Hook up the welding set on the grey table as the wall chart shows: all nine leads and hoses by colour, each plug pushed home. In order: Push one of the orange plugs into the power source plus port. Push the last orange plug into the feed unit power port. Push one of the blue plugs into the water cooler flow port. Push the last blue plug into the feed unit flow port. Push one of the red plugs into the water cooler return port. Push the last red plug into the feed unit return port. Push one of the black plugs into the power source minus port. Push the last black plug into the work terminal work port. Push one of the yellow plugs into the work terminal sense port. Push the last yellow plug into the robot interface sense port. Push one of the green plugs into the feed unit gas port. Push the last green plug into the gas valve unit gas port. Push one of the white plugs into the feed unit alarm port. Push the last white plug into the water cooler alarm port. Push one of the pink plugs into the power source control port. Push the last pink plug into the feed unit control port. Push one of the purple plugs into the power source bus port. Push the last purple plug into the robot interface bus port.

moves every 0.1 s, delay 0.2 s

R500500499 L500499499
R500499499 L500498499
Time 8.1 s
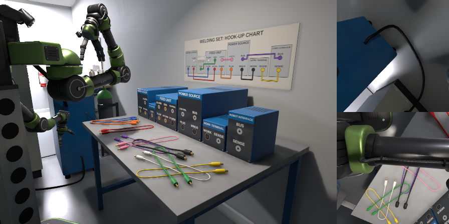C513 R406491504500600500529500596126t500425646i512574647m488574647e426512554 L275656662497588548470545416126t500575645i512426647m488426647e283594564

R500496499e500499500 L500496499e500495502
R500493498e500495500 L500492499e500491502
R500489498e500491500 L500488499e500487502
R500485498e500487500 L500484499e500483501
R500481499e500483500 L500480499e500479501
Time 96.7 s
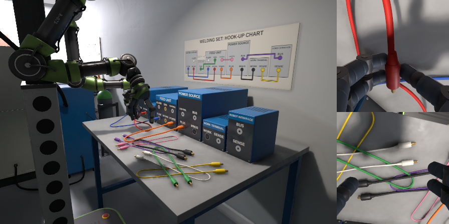C513 R472556460503600505421500561084t500449646i512550647m488550647e383500422 L448586579520597513406515530010t500514644i512487646m488487646e374518544

L557508505503538507500
L552511508502534501500
L547514511501527499500
L538515513501517498500
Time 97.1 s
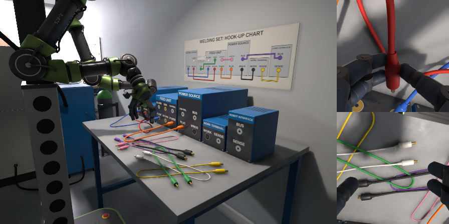C513 R472556460503600505421500561084t500449646i512550647m488550647e383500422 L468589581509599509428500569010t500514644i512487646m488487646e394514548

L529514513
L516510510
L507505505
hold
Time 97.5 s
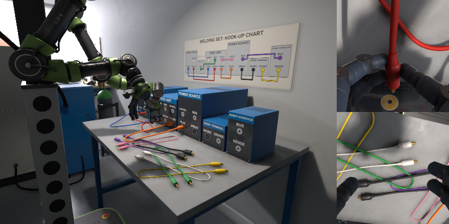C513 R472556460503600505421500561084t500449646i512550647m488550647e383500422 L481594585511599508443500582010t500514644i512487646m488487646e405510550

hold
hold
hold
hold
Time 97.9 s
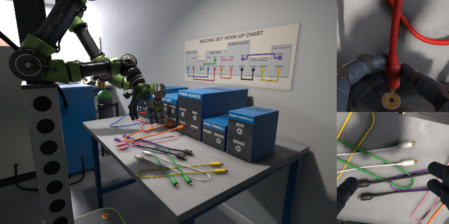C513 R472556460503600505421500561084t500449646i512550647m488550647e383500422 L482595586512599508443500582010t500514644i512487646m488487646e406510550

hold
hold
hold
hold
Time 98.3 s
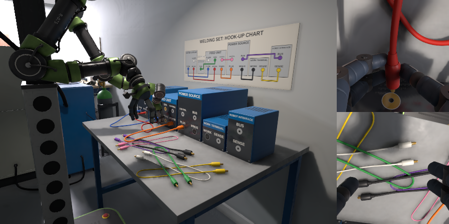C513 R472556460503600505421500561084t500449646i512550647m488550647e383500422 L482595586512599508443500582010t500514644i512487646m488487646e406510550

L500499501501502499500
L501499503501504499500
L502499504502506498500
L503498505502506498500
L504498505501506498500
